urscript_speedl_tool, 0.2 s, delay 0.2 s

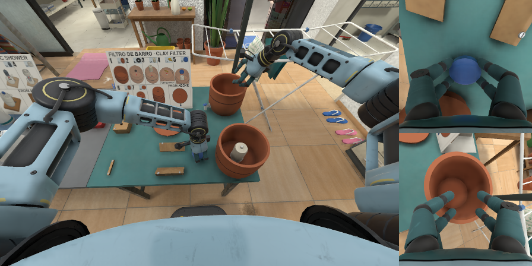R 182 371 553, -39 82 42, 20 -37 91, 39, tips 19 -27 131, 19 28 131, -19 27 131, -19 -27 131. L -6 559 261, 0 100 1, -30 0 95, 39, tips 19 26 130, 19 -28 131, -19 -29 131, -19 27 130. Base. Camera 589, 0 83 55, 100 0 0

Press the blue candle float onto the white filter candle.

speedl(in_tool([0.000, 0.000, 0.000, 0.00, 0.00, 0.00]), a=5) # right
rq_move(167) # right
set_thumb([0.000, 0.000, 0.000]) # right
set_index([0.000, 0.000, 0.000]) # right
set_middle([0.000, 0.000, 0.000]) # right
set_ring([0.000, 0.000, 0.000]) # right
speedl(in_tool([-0.029, 0.019, -0.246, -0.29, -0.40, 0.00]), a=5) # left
rq_move(201) # left
set_thumb([0.000, 0.000, 0.000]) # left
set_index([0.000, 0.000, 0.000]) # left
set_middle([0.000, 0.000, 0.000]) # left
set_ring([0.000, 0.000, 0.000]) # left
set_base([0.000, 0.000, 0.00])
